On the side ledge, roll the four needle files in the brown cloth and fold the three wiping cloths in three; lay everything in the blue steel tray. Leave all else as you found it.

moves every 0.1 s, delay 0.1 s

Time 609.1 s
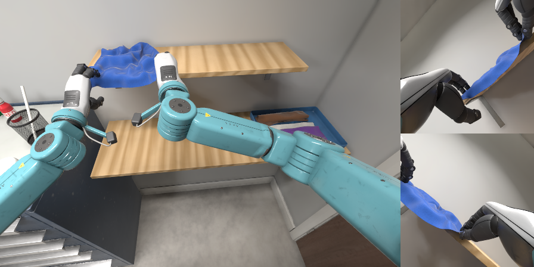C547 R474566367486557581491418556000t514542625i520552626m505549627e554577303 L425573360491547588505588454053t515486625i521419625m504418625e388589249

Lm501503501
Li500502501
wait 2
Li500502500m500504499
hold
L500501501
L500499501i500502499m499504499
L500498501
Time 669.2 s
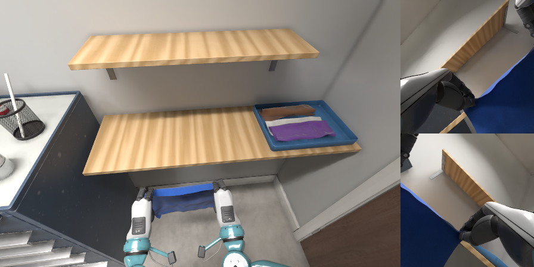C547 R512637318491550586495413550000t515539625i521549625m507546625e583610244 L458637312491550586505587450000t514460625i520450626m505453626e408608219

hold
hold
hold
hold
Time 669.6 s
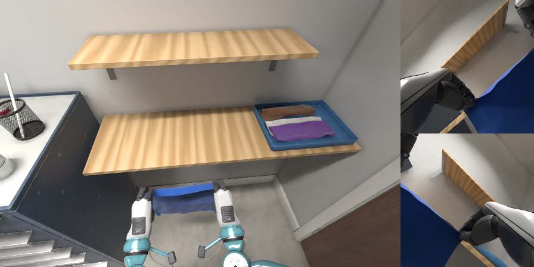C547 R512637318491550586495413550000t515539625i521549625m507546625e583610244 L458637312491550586505587450000t514460625i520450626m505453626e408608219

hold
hold
hold
hold
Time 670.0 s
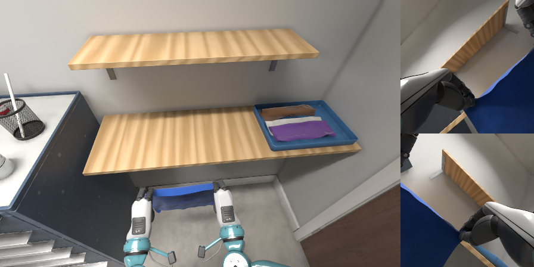C547 R512637318491550586495413550000t515539625i521549625m507546625e583610244 L458637312491550586505587450000t514460625i520450626m505453626e408608219

hold
hold
hold
hold
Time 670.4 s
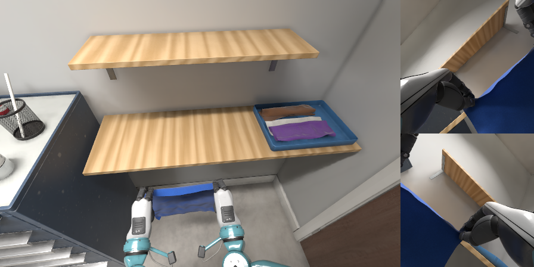C547 R512637318491550586495413550000t515539625i521549625m507546625e583610244 L458637312491550586505587450000t514460625i520450626m505453626e408608219

hold
hold
hold
hold
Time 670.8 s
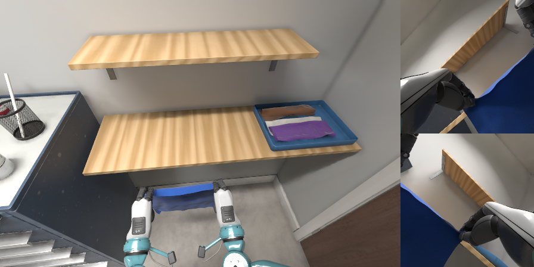C547 R512637318491550586495413550000t515539625i521549625m507546625e583610244 L458637312491550586505587450000t514460625i520450626m505453626e408608219

hold
hold
hold
hold
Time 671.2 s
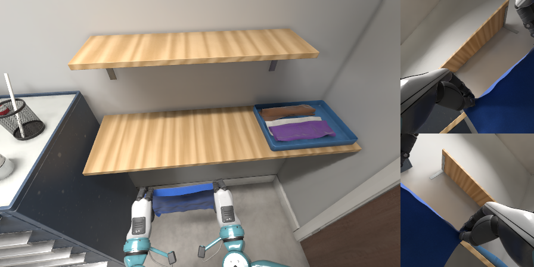C547 R512637318491550586495413550000t515539625i521549625m507546625e583610244 L458637312491550586505587450000t514460625i520450626m505453626e408608219

hold
hold
hold
hold
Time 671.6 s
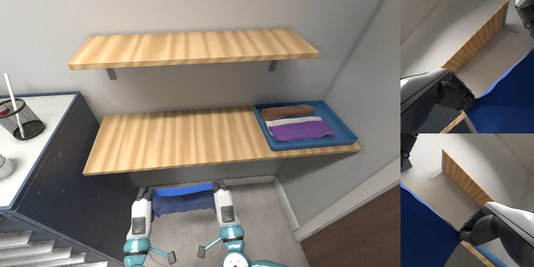C547 R512637318491550586495413550000t515539625i521549625m507546625e583610244 L458637312491550586505587450000t514460625i520450626m505453626e408608219

hold
hold
hold
hold
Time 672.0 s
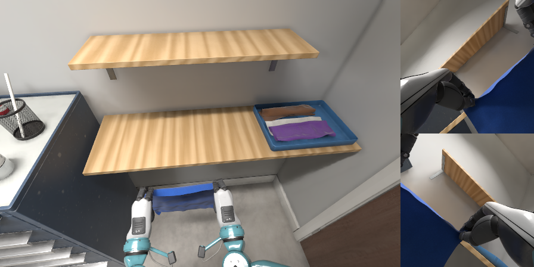C547 R512637318491550586495413550000t515539625i521549625m507546625e583610244 L458637312491550586505587450000t514460625i520450626m505453626e408608219

hold
hold
hold
hold
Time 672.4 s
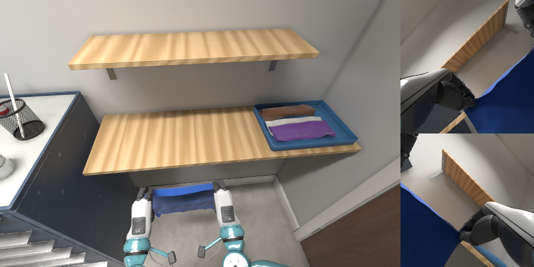C547 R512637318491550586495413550000t515539625i521549625m507546625e583610244 L458637312491550586505587450000t514460625i520450626m505453626e408608219

R500493502499500500500 L500493502499500500500
R500485504497500499500 L499485505497500500500
R500477506496500499500 L499477508496500499500
R500472508495500499500 L499472509495500499500
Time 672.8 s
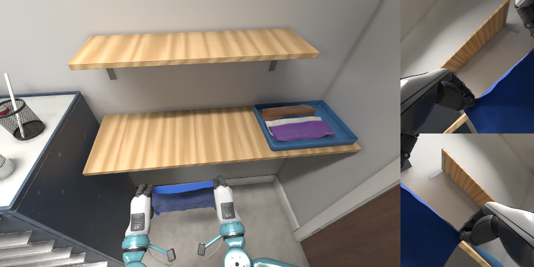C547 R511633319491553585494415552000t515539625i521549625m507546625e584610245 L458633313491553585505585448000t514460625i520450626m505453626e407607219

R499470509495500500500 L499470510495500500500
R499470510495500500500e504497508 L498470511495500500500
R499471511495500499500e502497510 L498472512495500499500
R499473511495500499500e500498511 L498473513494500499500
